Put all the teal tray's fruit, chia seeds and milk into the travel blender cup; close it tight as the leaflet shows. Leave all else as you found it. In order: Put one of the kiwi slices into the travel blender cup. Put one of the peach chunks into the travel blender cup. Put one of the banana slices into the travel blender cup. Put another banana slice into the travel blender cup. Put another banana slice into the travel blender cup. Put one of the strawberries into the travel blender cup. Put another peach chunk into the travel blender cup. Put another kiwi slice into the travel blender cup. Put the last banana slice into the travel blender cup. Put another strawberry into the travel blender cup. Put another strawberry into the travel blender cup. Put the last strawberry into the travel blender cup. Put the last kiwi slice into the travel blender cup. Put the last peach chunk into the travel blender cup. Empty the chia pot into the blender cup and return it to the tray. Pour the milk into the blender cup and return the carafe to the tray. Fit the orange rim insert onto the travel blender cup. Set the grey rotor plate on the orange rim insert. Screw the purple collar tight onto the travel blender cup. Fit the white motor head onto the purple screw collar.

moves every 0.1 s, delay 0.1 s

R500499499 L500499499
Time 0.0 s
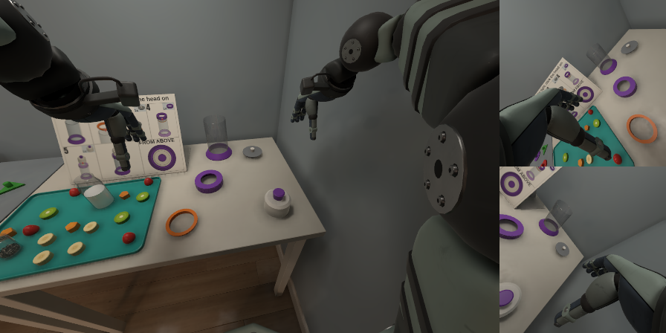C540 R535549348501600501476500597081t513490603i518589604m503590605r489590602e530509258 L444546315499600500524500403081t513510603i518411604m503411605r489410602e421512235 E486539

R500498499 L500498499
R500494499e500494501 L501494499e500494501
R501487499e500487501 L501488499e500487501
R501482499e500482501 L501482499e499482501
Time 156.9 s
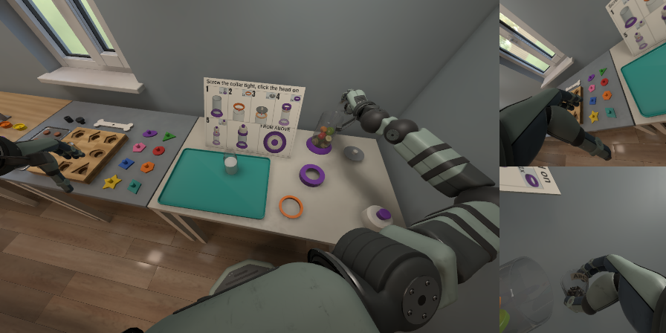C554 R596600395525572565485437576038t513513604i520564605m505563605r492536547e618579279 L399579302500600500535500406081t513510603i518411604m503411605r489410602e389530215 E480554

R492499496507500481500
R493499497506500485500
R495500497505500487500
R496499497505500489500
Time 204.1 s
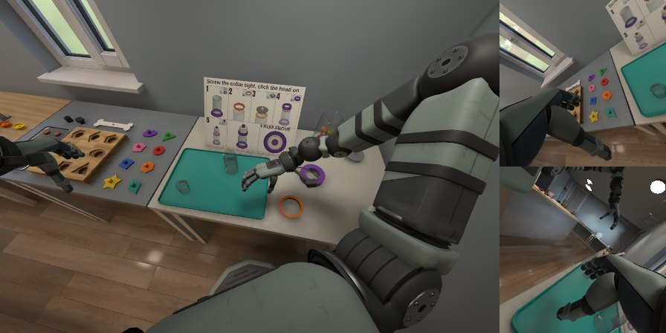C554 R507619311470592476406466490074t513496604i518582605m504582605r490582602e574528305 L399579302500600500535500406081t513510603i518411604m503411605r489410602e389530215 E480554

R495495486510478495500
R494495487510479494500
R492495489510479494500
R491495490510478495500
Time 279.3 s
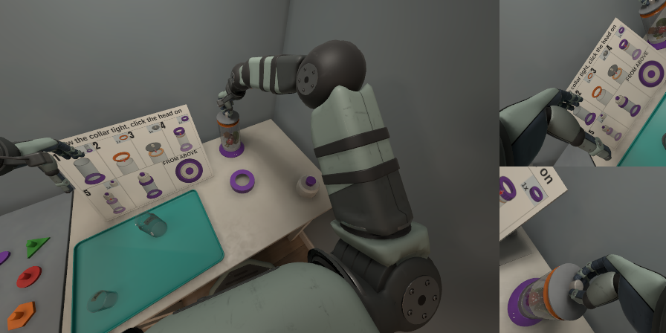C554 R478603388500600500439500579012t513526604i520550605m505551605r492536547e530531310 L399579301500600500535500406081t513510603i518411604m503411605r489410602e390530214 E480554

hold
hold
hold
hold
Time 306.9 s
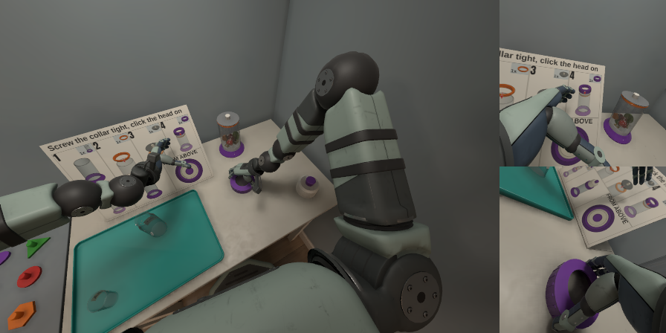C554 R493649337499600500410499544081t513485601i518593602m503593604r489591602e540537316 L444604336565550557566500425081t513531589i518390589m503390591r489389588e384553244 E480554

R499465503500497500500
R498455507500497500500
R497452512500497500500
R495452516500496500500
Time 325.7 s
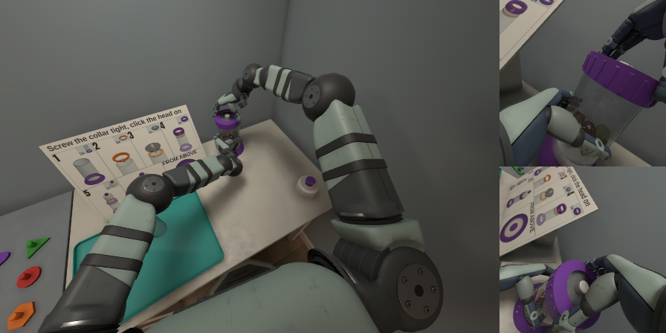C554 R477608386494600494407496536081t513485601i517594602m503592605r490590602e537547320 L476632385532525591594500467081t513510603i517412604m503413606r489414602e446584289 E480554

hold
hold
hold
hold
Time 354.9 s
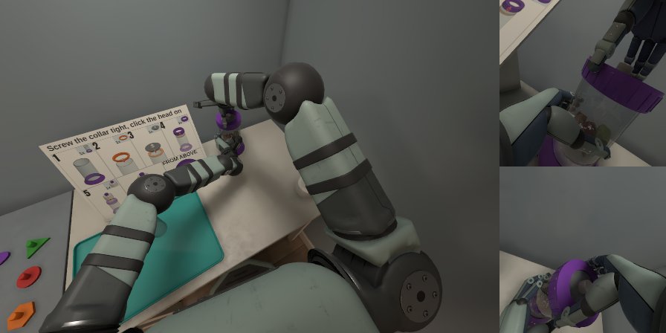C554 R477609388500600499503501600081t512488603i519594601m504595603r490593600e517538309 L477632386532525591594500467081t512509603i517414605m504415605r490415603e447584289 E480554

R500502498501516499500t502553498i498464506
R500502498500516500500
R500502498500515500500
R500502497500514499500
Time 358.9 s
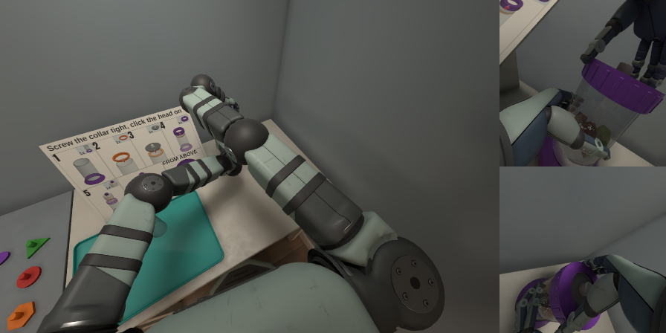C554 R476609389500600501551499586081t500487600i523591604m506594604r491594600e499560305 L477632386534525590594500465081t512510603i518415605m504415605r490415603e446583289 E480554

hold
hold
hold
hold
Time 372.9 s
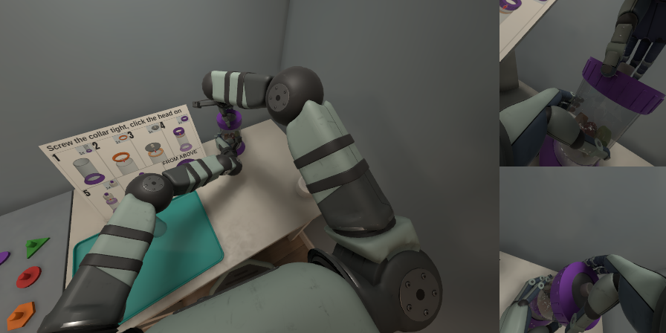C554 R476609388500600499499501600081t495487599i523588604m507594604r491594600e519540311 L477632386534526590594500465081t511510603i518415605m504415605r490415603e446583289 E480554

hold
hold
hold
hold
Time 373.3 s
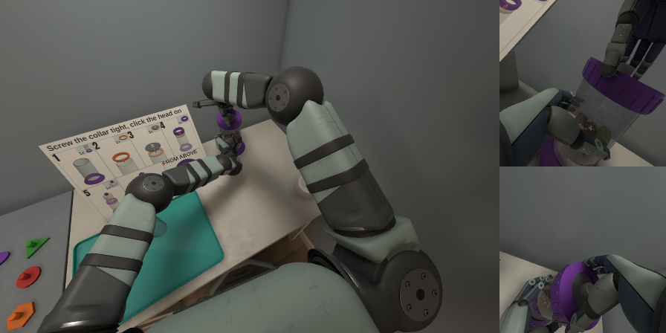C554 R476609388500600499499501600081t495487599i523588604m507594604r491594600e519540311 L477632386534526590594500465081t511510603i518415605m504415605r490415603e446583289 E480554

hold
hold
hold
hold
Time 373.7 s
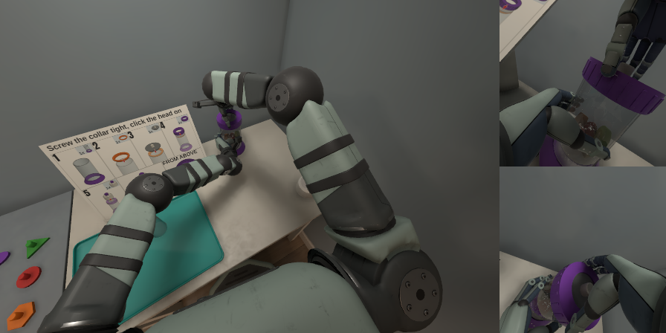C554 R476609388500600499499501600081t495487599i523588604m507594604r491594600e519540311 L477632386534526590594500465081t511510603i518415605m504415605r490415603e446583289 E480554

hold
hold
hold
hold
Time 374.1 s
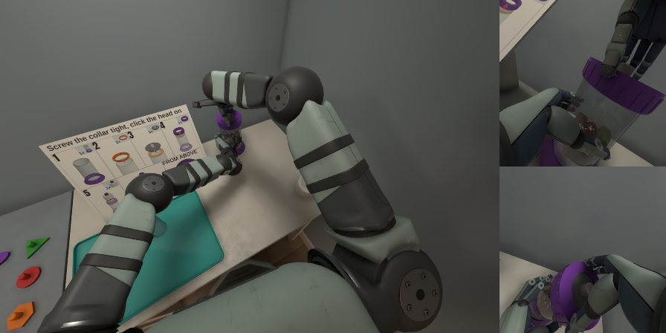C554 R476609388500600499499501600081t495487599i523588604m507594604r491594600e519540311 L477632386534526590594500465081t511510603i518415605m504415605r490415603e446583289 E480554

hold
hold
hold
hold
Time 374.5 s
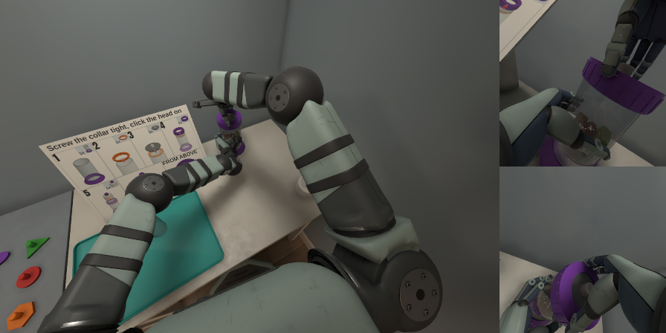C554 R476609388500600499499501600081t495487599i523588604m507594604r491594600e519540311 L477632386534526590594500465081t511510603i518415605m504415605r490415603e446583289 E480554

hold
hold
hold
hold
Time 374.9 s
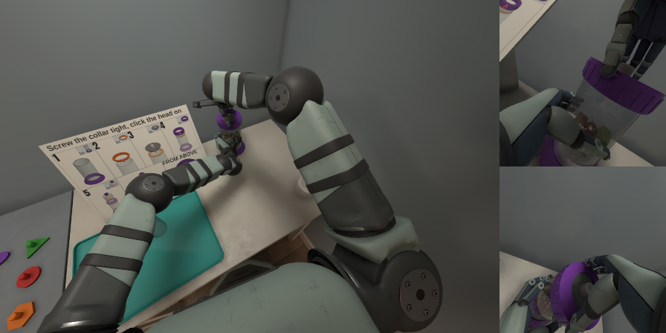C554 R476609388500600499499501600081t495487599i523588604m507594604r491594600e519540311 L477632386534526590594500465081t511510603i518415605m504415605r490415603e446583289 E480554

hold
hold
hold
hold
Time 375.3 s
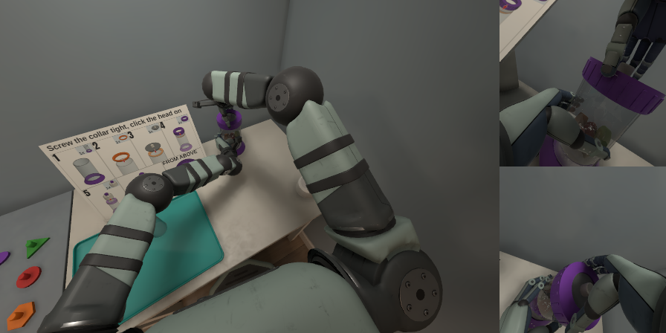C554 R476609388500600499499501600081t495487599i523588604m507594604r491594600e519540311 L477632386534526590594500465081t511510603i518415605m504415605r490415603e446583289 E480554

hold
hold
hold
hold
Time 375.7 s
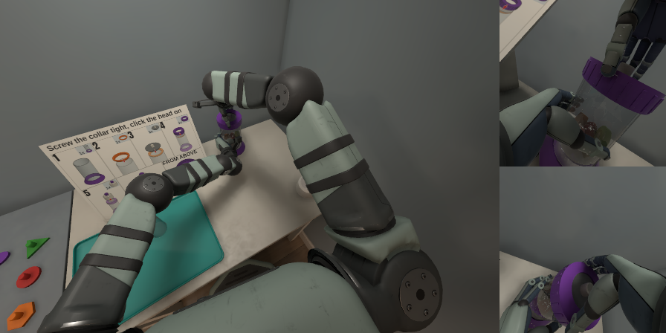C554 R476609388500600499499501600081t495487599i523588604m507594604r491594600e519540311 L477632386534526590594500465081t511510603i518415605m504415605r490415603e446583289 E480554

hold
hold
hold
hold
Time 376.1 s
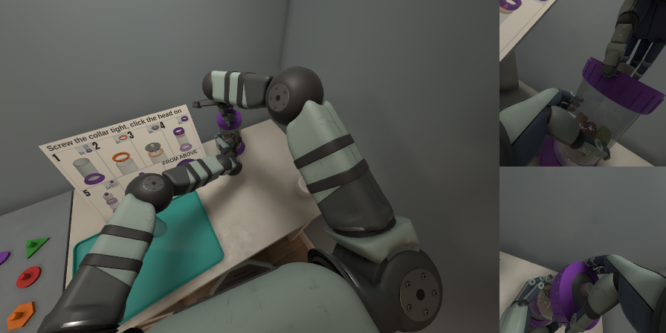C554 R476609388500600499499501600081t495487599i523588604m507594604r491594600e519540311 L477632386534526590594500465081t511510603i518415605m504415605r490415603e446583289 E480554

hold
hold
hold
hold
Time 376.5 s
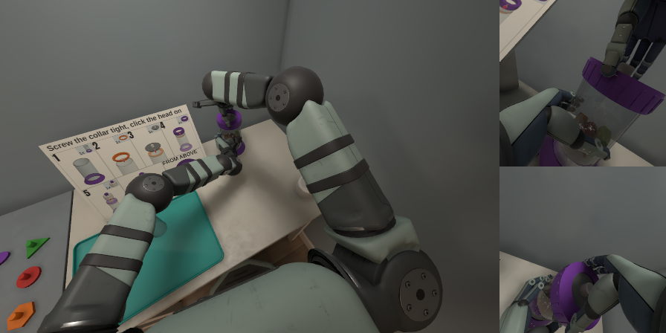C554 R476609388500600499499501600081t495487599i523588604m507594604r491594600e519540311 L477632386534526590594500465081t511510603i518415605m504415605r490415603e446583289 E480554

hold
hold
hold
hold
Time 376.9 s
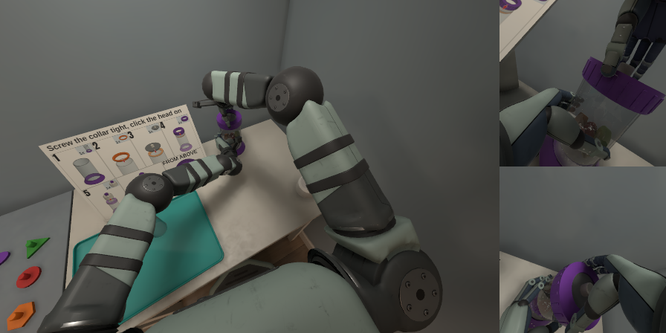C554 R476609388500600499499501600081t495487599i523588604m507594604r491594600e519540311 L477632386534526590594500465081t511510603i518415605m504415605r490415603e446583289 E480554

hold
hold
hold
hold
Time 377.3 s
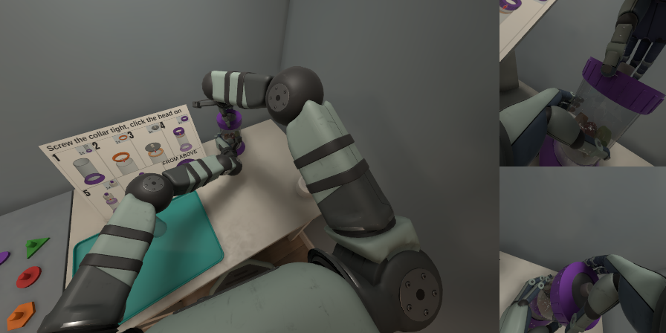C554 R476609388500600499499501600081t495487599i523588604m507594604r491594600e519540311 L477632386534526590594500465081t511510603i518415605m504415605r490415603e446583289 E480554

L500499499500500500500
hold
hold
hold
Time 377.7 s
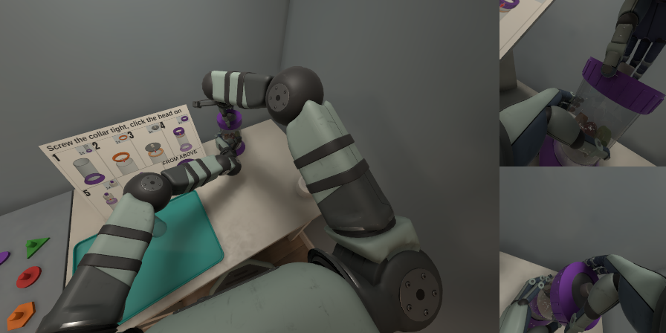C554 R476609388500600499500501600081t496487599i523588604m507593604r490594600e519540311 L477632386536526590593499463081t511510603i518415605m504415605r490415603e446583289 E480554

hold
L500499499500500500500
hold
hold
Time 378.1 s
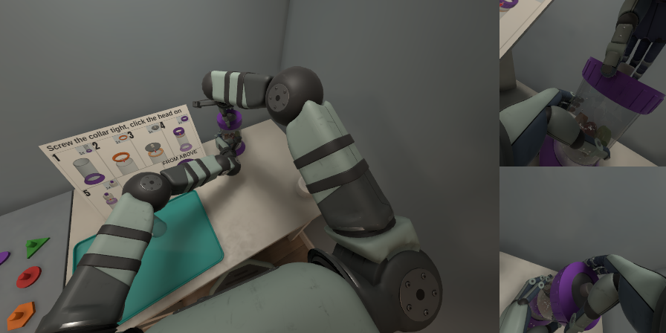C554 R476609388500600499500501600081t496487599i523589604m506593604r490594600e519540311 L477632386537526589592499462081t511510603i518415605m504415605r490415603e445583289 E480554

hold
R500501498501497501500t515551503i495467502m498477501r500493502 L499499499t504446497i499528502m500518499r500504500
R498500498501491501500t514534507i495482503m498486501r500498500 L498499499500498500500t502467504i499513502m500506499r500496498
R498500499501491501500t513508504i497503498m498501497r500506496 Lt502497500i499491495m499489494r500487494
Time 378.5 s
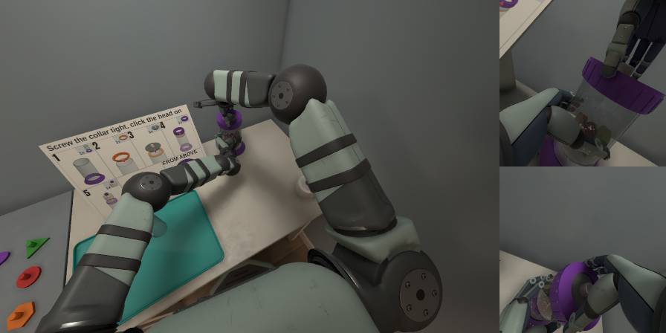C554 R476609388499600499495500600081t499486600i522589604m506593604r490593600e520539311 L477632386537526589592499462081t511509603i518415605m504415605r490415603e445582289 E480554

R498500499501494500500t511492497i497513493m498509494r500509495 Lt505516491i500482490m499482491r500483492
R499498499501497500500t509490494i497512492m498510493r500510494 Lt501521488i500482488m500484492r500486493
R499495499501499500500t508488492i496510493m499508494r500506496 Lt502521487m500487493r500489494
R500494499t506494496i498504497m500503498r500502498 L500499497t499508494i500495496m500494497
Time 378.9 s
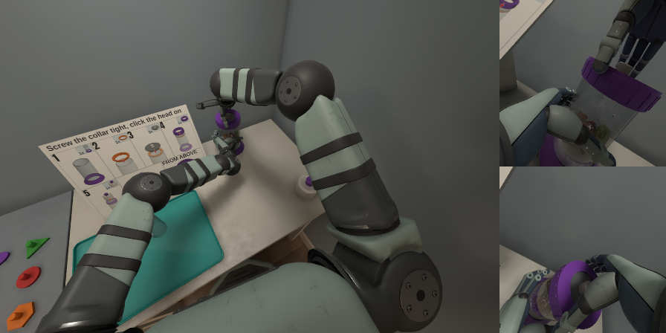C555 R476609388499600499486500599081t511478597i519601597m503602598r489602595e523538311 L476632386536526590593499463081t514524596i518397595m503398597r489398595e445583289 E480554

R500493499t501499500i499501500 L500499496t500501499i500499500m500498499r500497498
R500492498500500500500t499502501i500499501m500499501 L499499495t500498501
R500491498 L498499493500499500500t498498500
R500491499 L496499485t499499500
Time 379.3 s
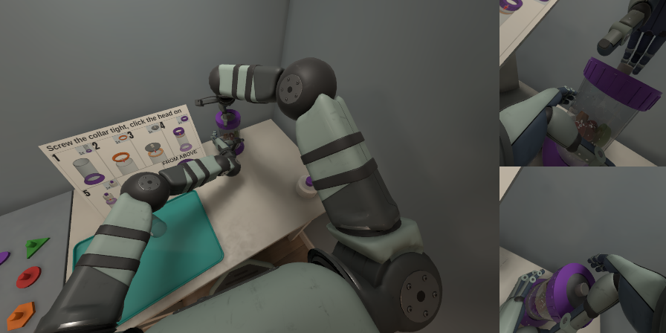C555 R476606388499600500486500599081t513476596i517603596m503603597r489603594e523537311 L476632385535526590593499463081t514527594i518394594m503394595r489394592e444582289 E480554

R500492499 L495499477500498500500
R500495498 L499499471500498500500
L505498468500498500500
L514495467500500501500
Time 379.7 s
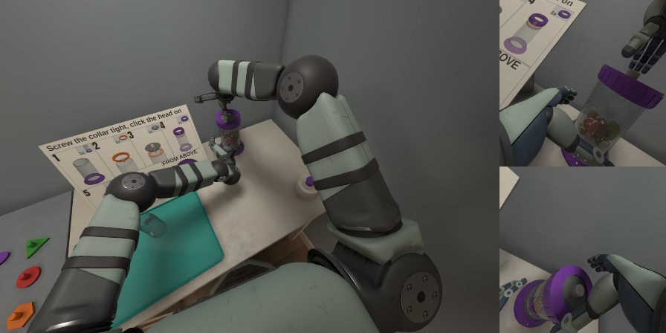C555 R476604388499600500486500599081t513476596i517603596m503603597r489603594e523536310 L476631374533526591594499466081t513527593i518395594m503394595r489394592e438582288 E480554

L521492465499502501500
L519487461497506502500
L513480458496509503500
L499476458495512503500
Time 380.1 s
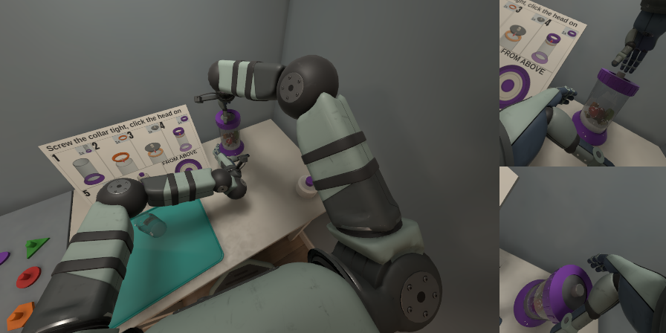C555 R476604388499600499486500599081t513476596i517603596m503603597r489603594e522536310 L483627358538530588592501460081t513527593i518395594m503394595r489394592e431585286 E480554

L484475461495514504500
L471475468495514504500
L462478476495513504500
L457480482495511504500e458425468
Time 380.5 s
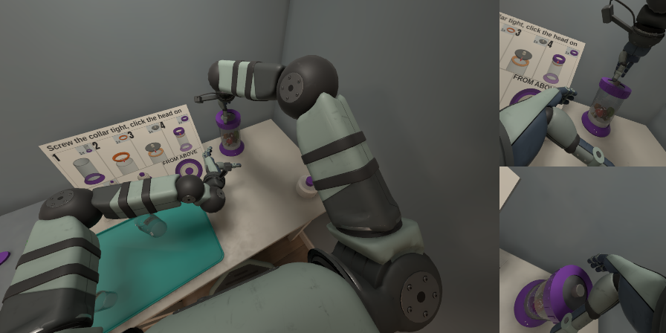C554 R476604388499600500486500599081t513476596i517603596m503603597r489603594e523536310 L476617343552539576582502443081t513527593i518395594m503394595r489394592e412582279 E480554

L454481485495510503500
L454481486495511503500
L455480488496511503500
L465484491497508502500
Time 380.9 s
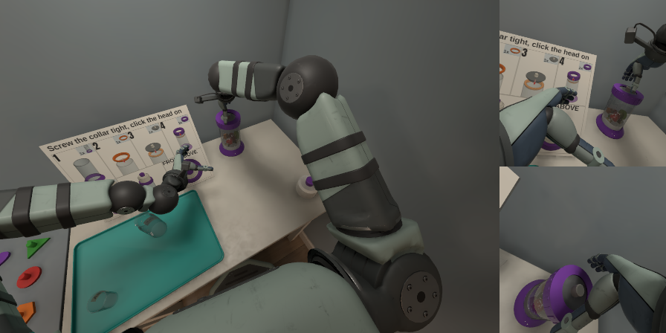C554 R476604388499600500486500599081t513476596i517603596m503603597r489603594e523536310 L456610336561547564572501430081t513527593i518395594m503394595r489394592e394554261 E480554

L475488493498506502500
L488494496
hold
L501500500500500500500
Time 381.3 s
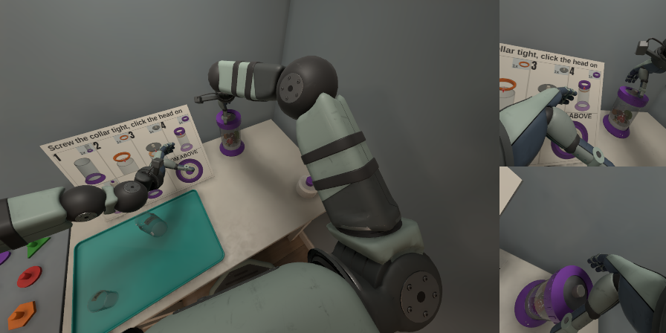C554 R476604388499600500486500599081t513476596i517603596m503603597r489603594e523536311 L447606334565550558566500425081t513527593i518395594m503394595r489394592e386551245 E480554

hold
hold
hold
hold
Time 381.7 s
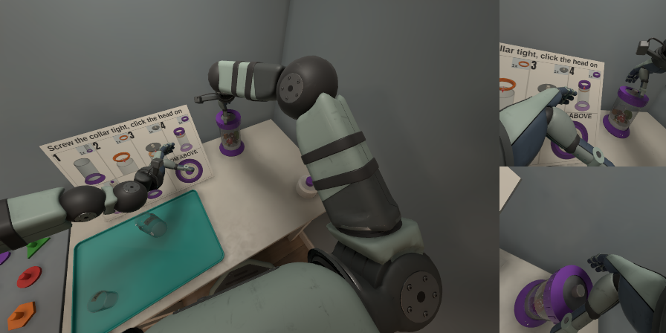C554 R476604388499600500486500599081t513476596i517603596m503603597r489603594e523536310 L446606334565550558566500425081t513527593i518395594m503394595r489394592e385551245 E480554

R502499500 L503499500
R503499501
L502499500
hold
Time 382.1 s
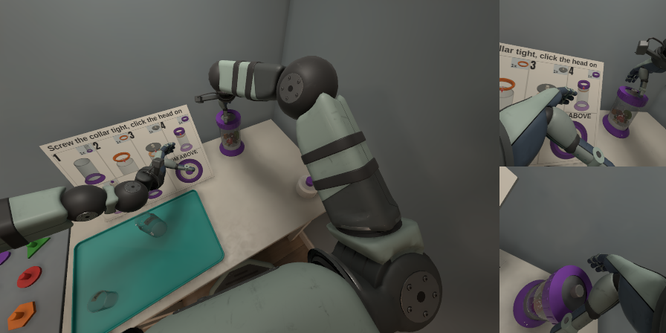C554 R476604389499600500486500599081t513476596i517603596m503603597r489603594e523536310 L447606334565550558566500425081t513527593i518395594m503394595r489394592e386551245 E480554

hold
hold
hold
hold
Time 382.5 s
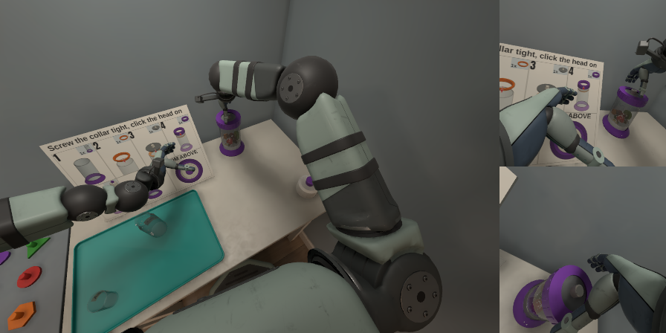C554 R476604389499600500486500599081t513476596i517603596m503603597r489603594e523536311 L447606334565550558566500425081t513527593i518395594m503394595r489394592e386551246 E480554

R501497499 L501497499
R501490499e499494501 L501490499e501491501
R501482498e499485501 L501482499e501483502
R502476498e499480501 L502476499e501478501
